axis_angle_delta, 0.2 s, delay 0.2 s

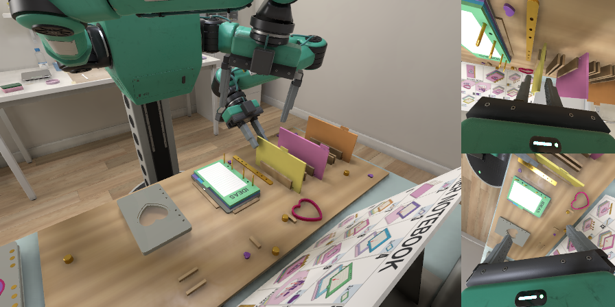R 670 -46 266, -13 -9 -99, 76 63 -16, 110. L 562 83 92, 77 1 -63, -3 100 -1, 28. Base. Camera 996 -348 449, -67 50 -55, 60 80 0

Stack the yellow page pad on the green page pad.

right position: 1.3 0.0 1.7; rotation: -0.19 0.00 -0.98 5.0
left position: 0.2 0.0 -0.1; rotation: 0.88 0.47 0.06 0.5; gripper: 0.0
base: 0.0 0.0 0.0
